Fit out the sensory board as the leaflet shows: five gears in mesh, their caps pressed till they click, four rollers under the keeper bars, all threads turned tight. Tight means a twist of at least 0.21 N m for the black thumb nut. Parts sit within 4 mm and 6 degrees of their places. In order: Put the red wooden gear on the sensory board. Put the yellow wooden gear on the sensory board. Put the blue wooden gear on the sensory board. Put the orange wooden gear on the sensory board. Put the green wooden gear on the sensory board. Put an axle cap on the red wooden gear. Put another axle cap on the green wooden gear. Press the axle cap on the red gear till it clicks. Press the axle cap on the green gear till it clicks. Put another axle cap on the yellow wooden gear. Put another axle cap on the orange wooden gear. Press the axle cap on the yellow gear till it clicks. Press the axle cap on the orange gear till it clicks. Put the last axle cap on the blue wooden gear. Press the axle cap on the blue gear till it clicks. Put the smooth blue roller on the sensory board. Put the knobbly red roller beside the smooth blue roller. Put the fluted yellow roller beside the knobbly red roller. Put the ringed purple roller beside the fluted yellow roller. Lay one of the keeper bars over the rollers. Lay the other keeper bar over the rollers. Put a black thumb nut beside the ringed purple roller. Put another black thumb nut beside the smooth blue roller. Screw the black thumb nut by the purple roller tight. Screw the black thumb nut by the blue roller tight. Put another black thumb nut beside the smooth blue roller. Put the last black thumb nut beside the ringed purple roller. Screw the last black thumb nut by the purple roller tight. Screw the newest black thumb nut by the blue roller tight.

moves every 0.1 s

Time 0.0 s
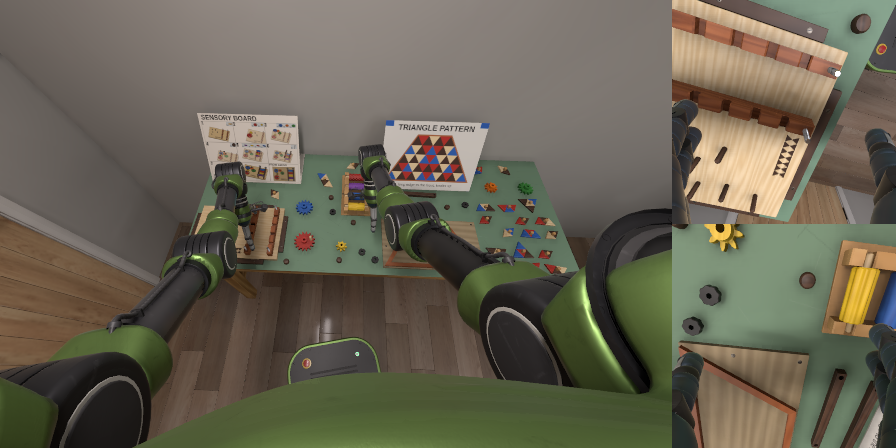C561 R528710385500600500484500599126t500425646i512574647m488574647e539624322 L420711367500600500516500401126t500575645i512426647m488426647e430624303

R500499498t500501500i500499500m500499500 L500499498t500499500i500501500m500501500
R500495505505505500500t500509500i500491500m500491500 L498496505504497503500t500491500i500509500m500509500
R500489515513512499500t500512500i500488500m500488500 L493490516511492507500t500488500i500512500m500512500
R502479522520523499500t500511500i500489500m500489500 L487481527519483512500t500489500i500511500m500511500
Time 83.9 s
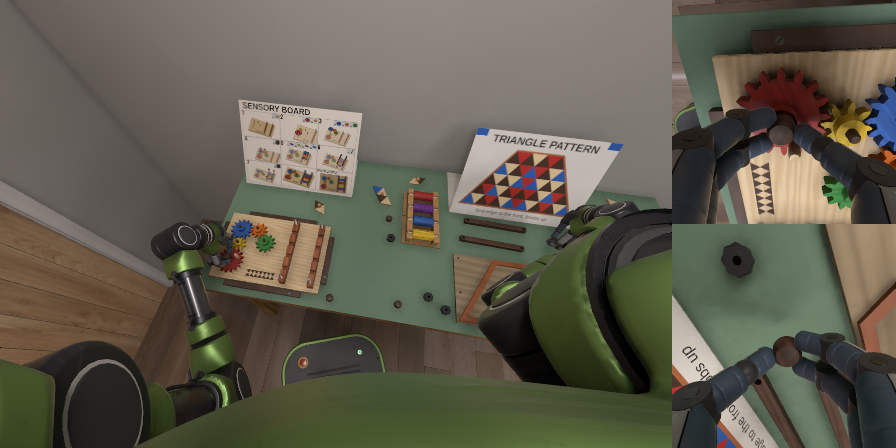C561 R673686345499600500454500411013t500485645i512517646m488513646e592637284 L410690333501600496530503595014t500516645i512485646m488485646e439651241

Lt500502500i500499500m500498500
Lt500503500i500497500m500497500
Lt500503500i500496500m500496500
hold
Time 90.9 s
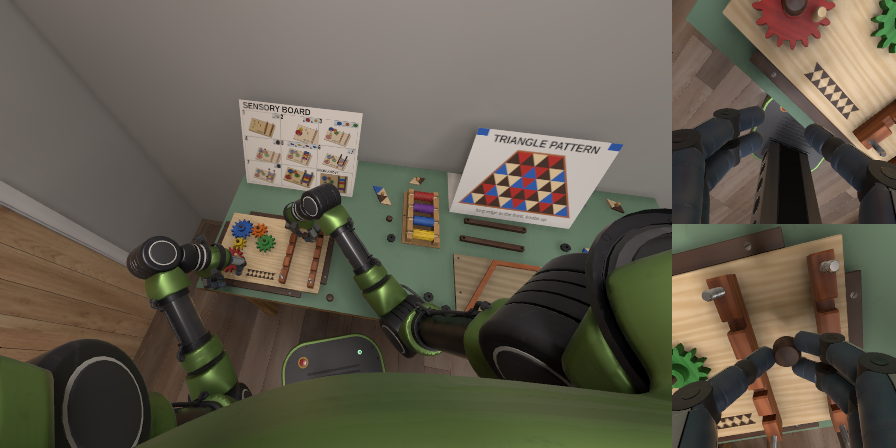C561 R468684347501600501596499473013t500485645i512516645m488513646e537649274 L423674310500600500587500550031t500525645i512477646m488476647e445651231

R419500501500488501500
R422501500500491501500
R432502500500494501500
R446504500
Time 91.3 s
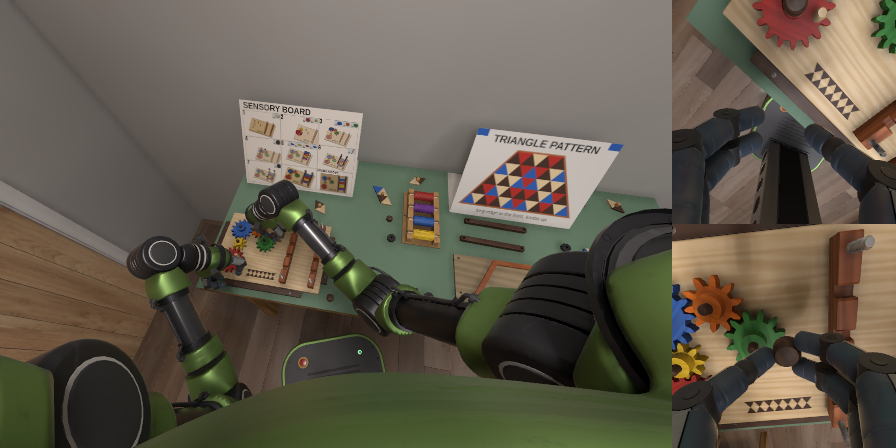C561 R444684347501600500599499483013t500485645i512516645m488513646e523643284 L423674310501600500587500550031t500525645i512477646m488476647e446651231

R466503500
hold
hold
hold
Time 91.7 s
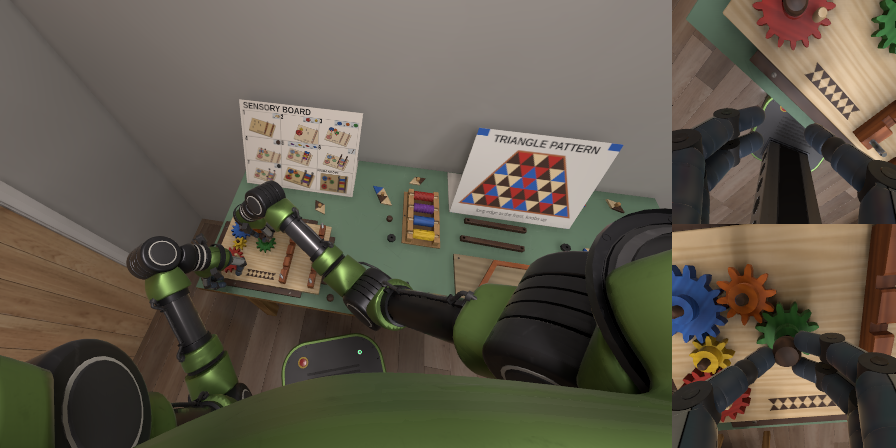C561 R437685347501600500599500484013t500485645i512516645m488513646e518641287 L423674310501600500587500550031t500525645i512477646m488476647e446651231

hold
hold
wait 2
R502500498 L502499499
hold
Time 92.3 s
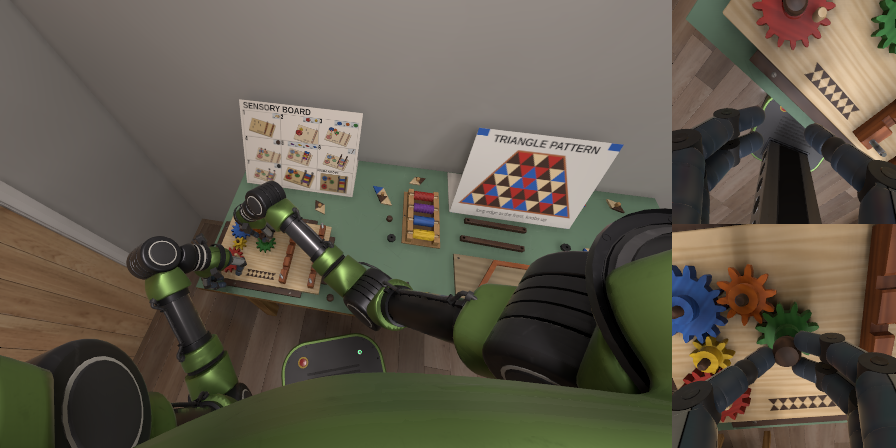C561 R437685347500600500599500484013t500485645i512516645m488513646e518641287 L423674310501600500587500550031t500525645i512477646m488476647e446651231

R502500498t500508497m500496499
hold
hold
R501504499498500500500
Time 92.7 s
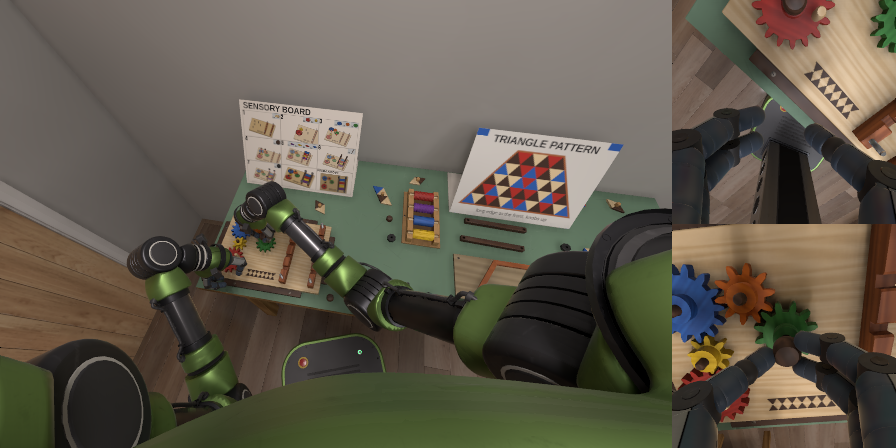C561 R437685347500600500599500484013t500485645i512516646m488514646e518641286 L423674310501600500587500550031t500525645i512477646m488476647e446651231

R501508498496500500500
R501510498
R501508499
R501507499
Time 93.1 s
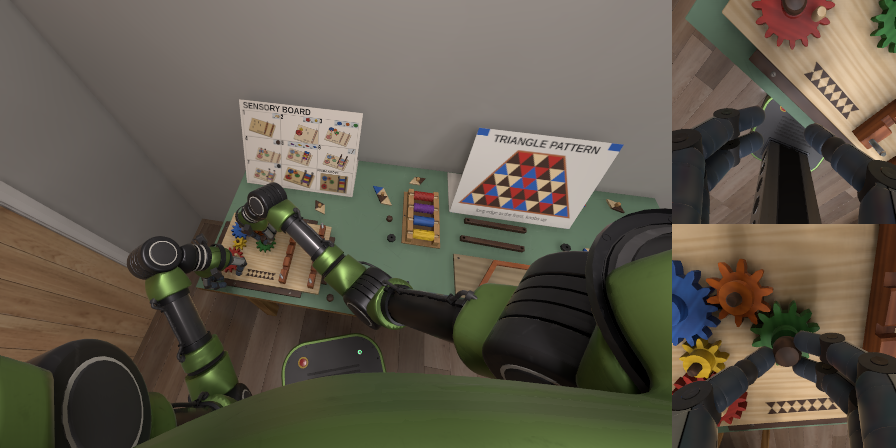C561 R437689347500600497599499484013t500485645i512516646m488514646e518640287 L423674310501600500587500550031t500525645i512477646m488476647e446651231

R501507499
hold
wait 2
Rt500506498i500495498m500496499
Rt500502500i500498500m500499500
